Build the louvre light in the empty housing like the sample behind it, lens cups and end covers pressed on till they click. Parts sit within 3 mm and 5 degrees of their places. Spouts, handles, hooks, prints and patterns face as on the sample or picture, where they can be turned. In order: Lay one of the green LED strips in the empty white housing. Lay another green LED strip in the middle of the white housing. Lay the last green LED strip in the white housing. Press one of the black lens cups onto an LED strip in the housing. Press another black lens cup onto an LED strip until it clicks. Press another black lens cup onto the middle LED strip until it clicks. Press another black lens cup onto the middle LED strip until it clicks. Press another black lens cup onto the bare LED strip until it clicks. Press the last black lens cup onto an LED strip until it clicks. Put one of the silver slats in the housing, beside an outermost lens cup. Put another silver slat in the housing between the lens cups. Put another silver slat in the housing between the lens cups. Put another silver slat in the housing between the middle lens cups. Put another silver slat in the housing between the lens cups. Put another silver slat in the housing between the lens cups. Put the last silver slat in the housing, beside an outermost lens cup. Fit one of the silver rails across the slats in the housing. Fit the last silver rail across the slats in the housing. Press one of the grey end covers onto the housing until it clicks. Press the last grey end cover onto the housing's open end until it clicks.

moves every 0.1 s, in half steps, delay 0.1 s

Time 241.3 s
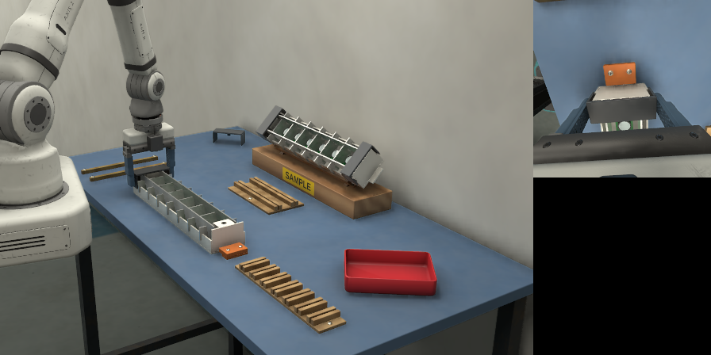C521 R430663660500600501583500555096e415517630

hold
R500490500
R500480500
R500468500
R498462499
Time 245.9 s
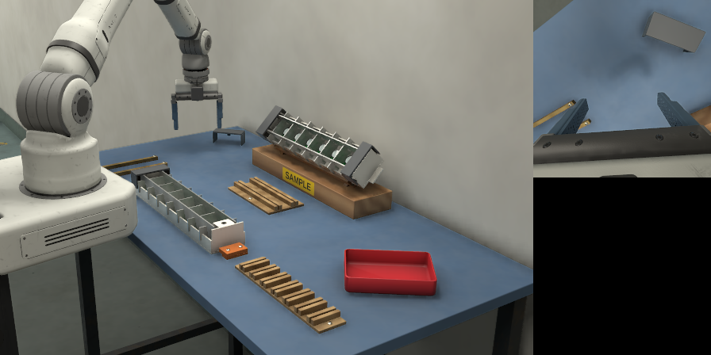C521 R453651732500600500600500510105e428534661

R560500577500538500500
R560504577500538500500
R556510571500536500500
R543518553502524499500
R528524533502512499500
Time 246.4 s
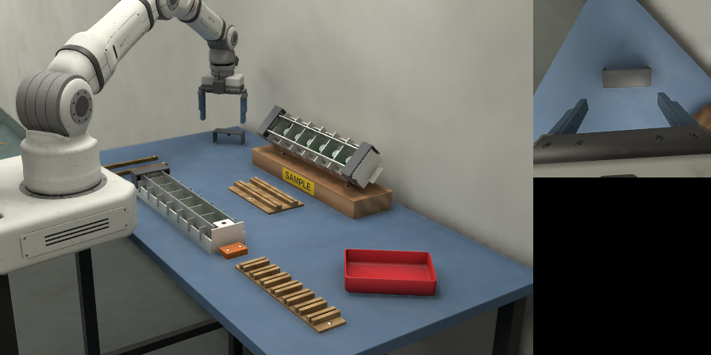C521 R469653751500600499597500476105e436556671

R512514516
hold
hold
hold
R499516504
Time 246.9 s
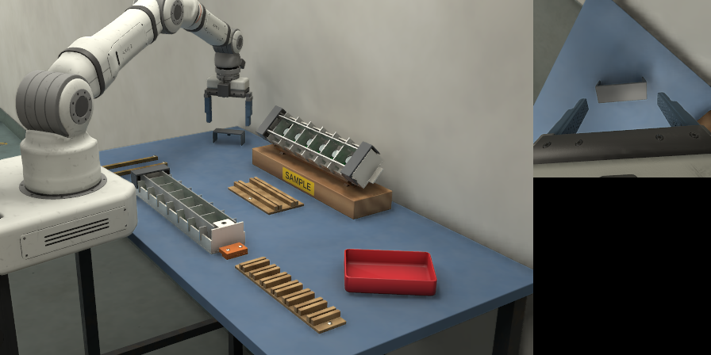C521 R471656754500600500596500473105e438564673

R500534506500498500500
R501548504
R501550502
R500540500
R500526500
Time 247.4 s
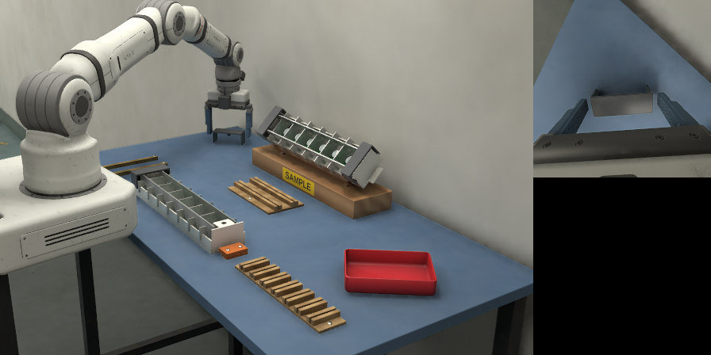C521 R471666755500600500597500474105e439571675

R500510500
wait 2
R498500499500500500460
R498500499500500500460
R500498500500500500460
R500498500500500500460
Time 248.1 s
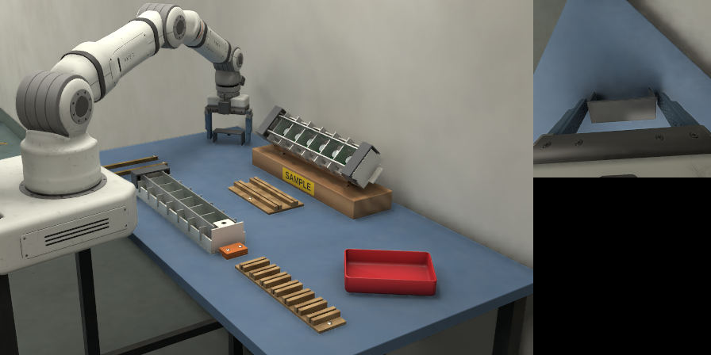C521 R471668755500600500597500474104e439573676

R500500500500500500460
R500500500500500500460
R500500500500500500490
R500500500500500500490
R501500498500500500490
hold
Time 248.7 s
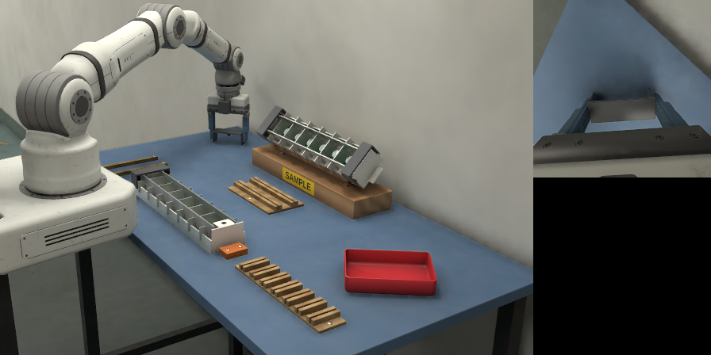C521 R471668755500600500597500474086e439573676

hold
hold
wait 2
R498482499
R499460498
R499430489500494500500
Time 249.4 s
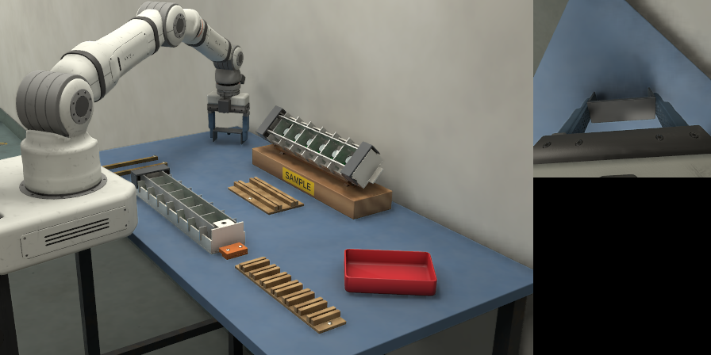C521 R471666755500600500597500474086e439572675

R500416473500490500500
R498420443500486500500
R496438415500484500500
R497464399498484499500
R497484391498486499500
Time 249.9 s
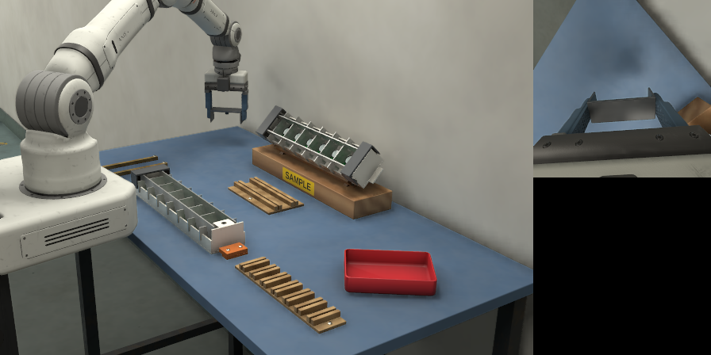C521 R470648741500600501599500485086e437548667

R496496388498486499500
R496498388500484500500
R497498386499484502500
R497498386498486501500
R499498387498486499500
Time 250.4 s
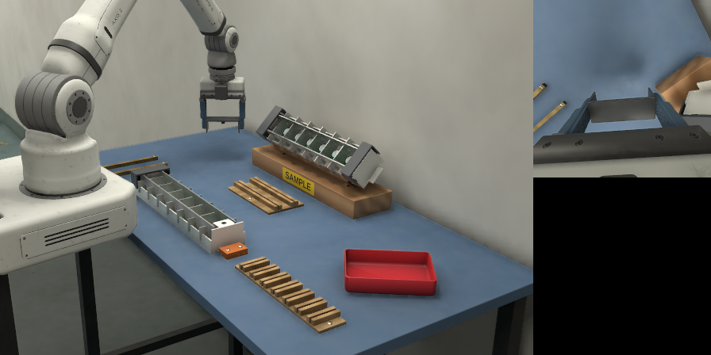C521 R470646711500600501600500499086e437527651

R498500389498484499500
R501500387498484499500
R502498388498484499500
R502498388500486500500
R502498388500486500500
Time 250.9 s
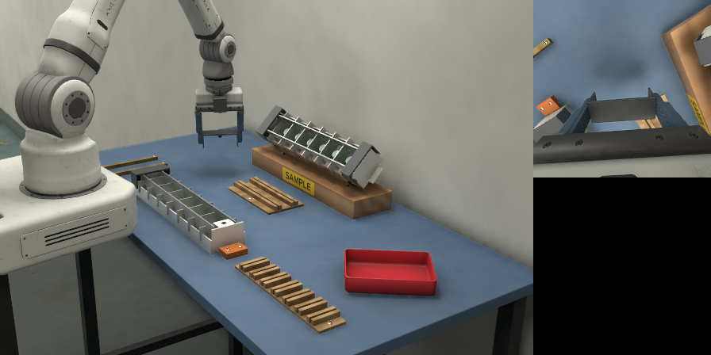C521 R470646682500600500599500513086e437515636

R504498389498484499500
R506498389498484499500
R509500388498484499500
R509500386498486499500
R511498388498486499500
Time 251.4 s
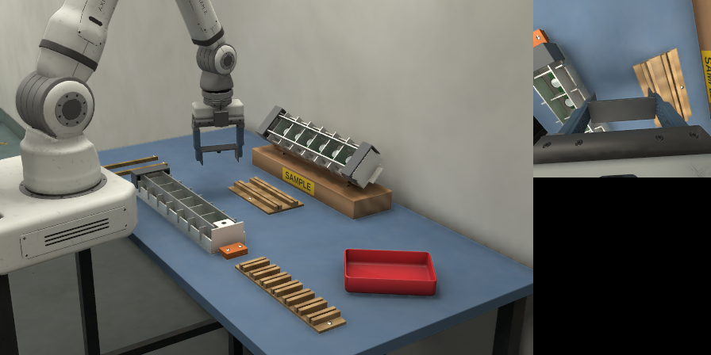C521 R471646652500600500596500527086e437507621

R511498388498484499500
R513498389498484499500
R513498387498486499500
R515498388498486499500
R515498388498484499500
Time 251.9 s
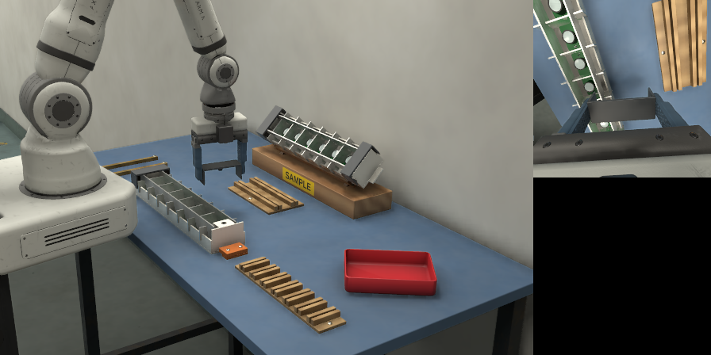C521 R474645622500600500592500540086e439503605

R515500388498484499500
R515502388498484499500
R514506391498486499500
R513512402498488499500
R509524434498492499500
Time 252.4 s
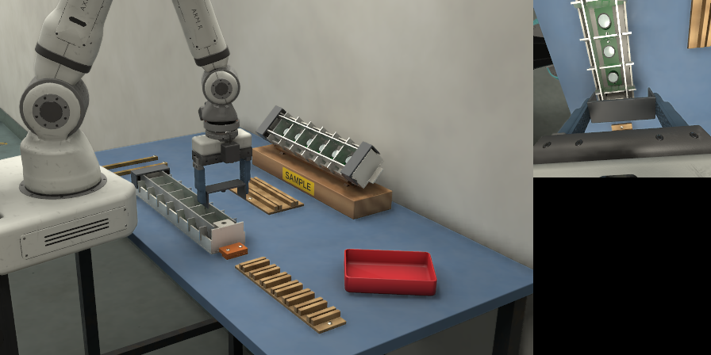C521 R477646593500600501585500553086e441502590

R506532466
R503522490
R502508499
hold
hold
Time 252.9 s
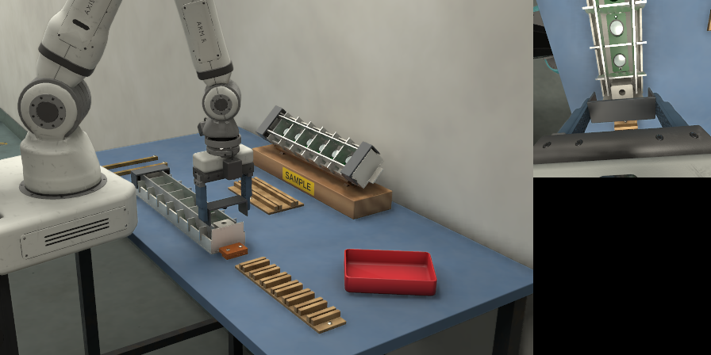C521 R478651587500600500584500555086e447504586

hold
R499512502
R497526503
R498536506
R498536506
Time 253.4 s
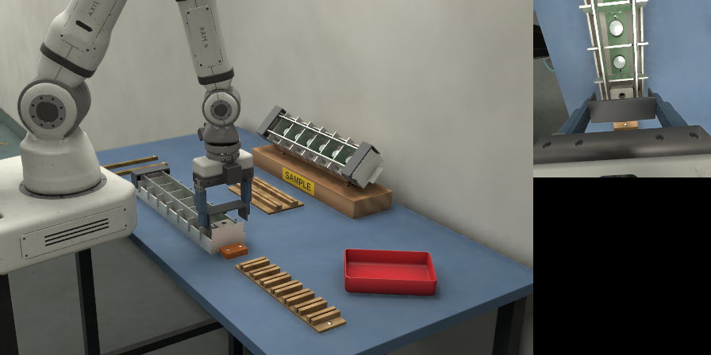C521 R478655587500600500584500555086e450506586

R497528503502500501500
R498518501
R500514500
R500514500
R500514500
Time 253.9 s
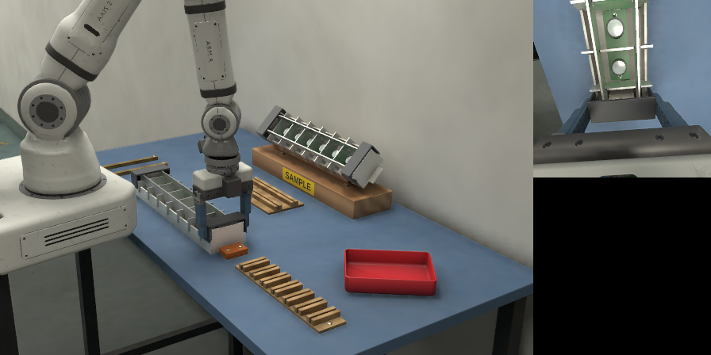C521 R478661588500600501584500555086e458511587

R500512500
R500514500
R502518501
R502524501
R502528501
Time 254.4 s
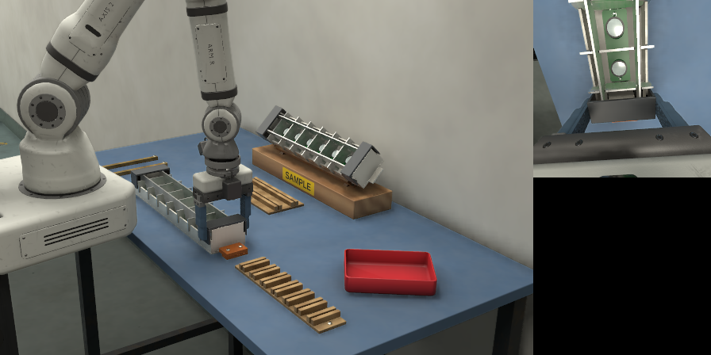C521 R478662588499600501584500555086e460512587

hold
hold
R500518500
R500518500500500500500
hold
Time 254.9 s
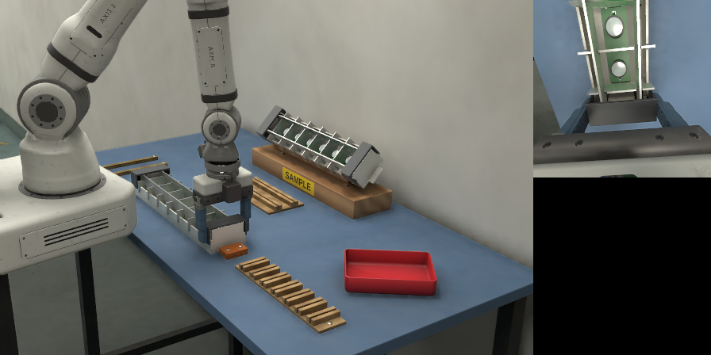C521 R478663588500600501584500555086e461513587

hold
R500508500
R500498500
R500496500
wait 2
R500498500
R500500500500500500510
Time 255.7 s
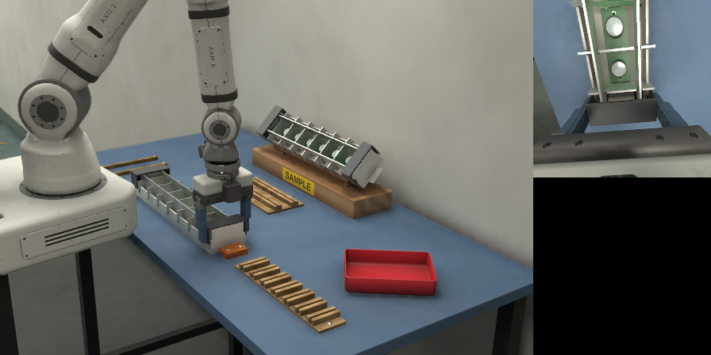C521 R478663588500600501584500555086e461513587

hold
hold
hold
R500498500
R500482500
R500458500500500500514
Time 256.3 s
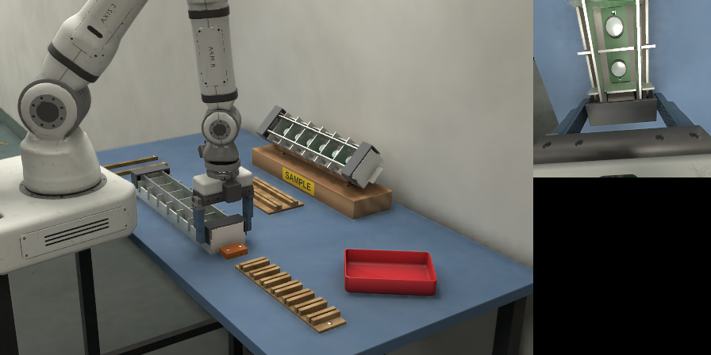C521 R478663588500600501584500555096e461513587

R500428500
R498406499
R498396499
R498398501
R500418500
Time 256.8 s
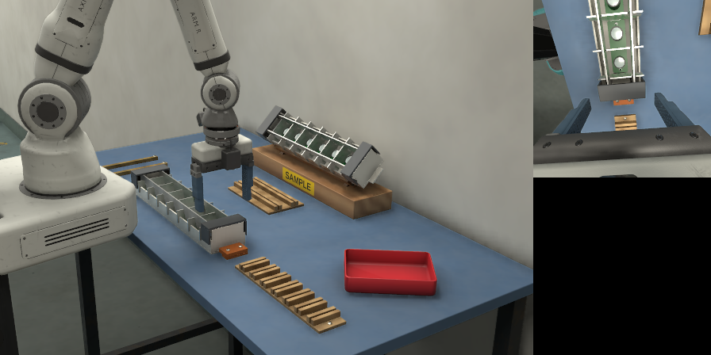C521 R478644588500600500584500555096e438500586

R500444500
R502472501
hold
hold
hold
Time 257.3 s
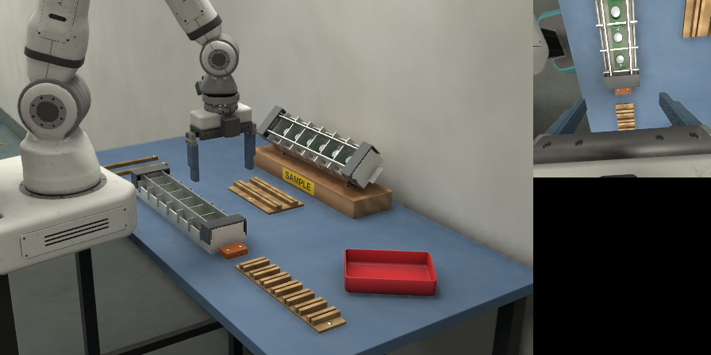C521 R478631588500600500584500555110e424496586

hold
hold
hold
hold
hold
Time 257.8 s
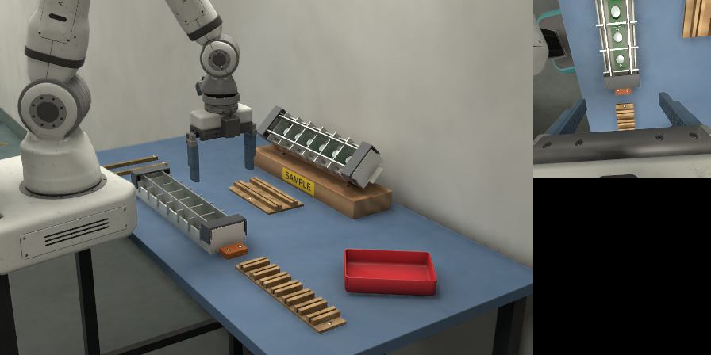C521 R478631588500600500584500555110e424496586

hold
hold
hold
hold
hold
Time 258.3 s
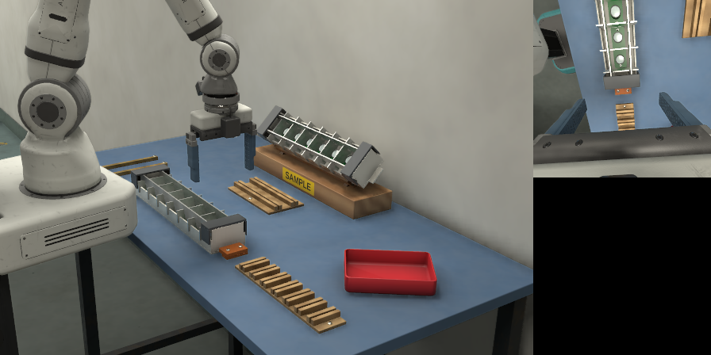C521 R478631588500600500584500555110e424496586

done
